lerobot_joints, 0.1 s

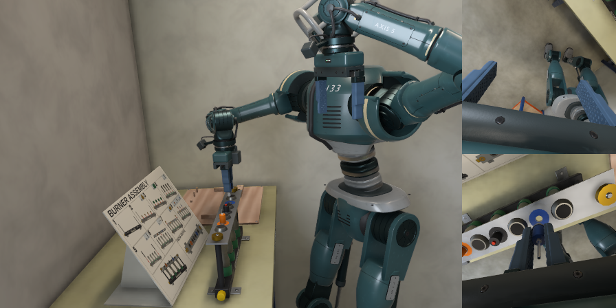R joints 72 36 -75 114 -101 100 115, 397 -114 209, 0 0 -100, -64 -77 0, 16. L joints 146 71 -103 119 127 -115 54, 290 308 475, 1 0 -100, 0 -100 0, 110. Torso joints 478. Base. Camera 842 1045 615, -36 -90 -24, -92 39 -8
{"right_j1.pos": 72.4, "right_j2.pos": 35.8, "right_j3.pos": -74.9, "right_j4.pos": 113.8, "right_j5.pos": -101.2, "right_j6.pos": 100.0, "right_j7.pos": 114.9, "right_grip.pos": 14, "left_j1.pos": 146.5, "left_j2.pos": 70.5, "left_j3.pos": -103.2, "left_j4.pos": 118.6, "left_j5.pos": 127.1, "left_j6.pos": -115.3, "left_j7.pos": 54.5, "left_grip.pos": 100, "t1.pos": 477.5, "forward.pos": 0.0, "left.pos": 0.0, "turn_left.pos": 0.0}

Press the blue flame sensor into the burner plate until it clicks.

{"right_j1.pos": 71.9, "right_j2.pos": 35.9, "right_j3.pos": -75.3, "right_j4.pos": 113.7, "right_j5.pos": -101.9, "right_j6.pos": 99.5, "right_j7.pos": 114.7, "right_grip.pos": 0, "left_j1.pos": 146.5, "left_j2.pos": 70.5, "left_j3.pos": -103.2, "left_j4.pos": 118.6, "left_j5.pos": 127.1, "left_j6.pos": -115.3, "left_j7.pos": 54.5, "left_grip.pos": 100, "t1.pos": 477.5, "forward.pos": 0.0, "left.pos": 0.0, "turn_left.pos": 0.0}
